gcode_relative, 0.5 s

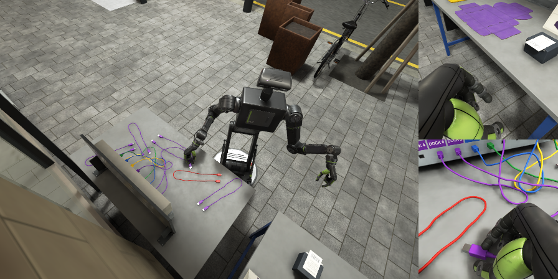R 327 -419 23, 59 21 -78, 36 -93 2, 9, tips 15 25 125, 17 55 122, 6 44 74, -10 41 66, -22 39 59. L 393 455 178, 39 -45 -80, -75 -67 1, 18, tips 15 -23 124, 15 -70 125, 6 -43 74, -10 -41 66, -22 -39 60. Base. Camera 984 -278 1310, -57 -2 -82, -15 99 8

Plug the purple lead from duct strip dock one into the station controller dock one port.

T1 G91 G1 X0.6 Y-0.5 Z-0.5 A0.0 B0.0 C0.0 S19.0
T1 M100 (thumb) -0.3 1.3 0.2
T1 M100 (index) -0.6 0.6 0.1
T2 G91 G1 X0.8 Y-0.5 Z-0.1 A0.0 B0.0 C0.0 S18.7
M100 (base) -0.3 0.2 0.0
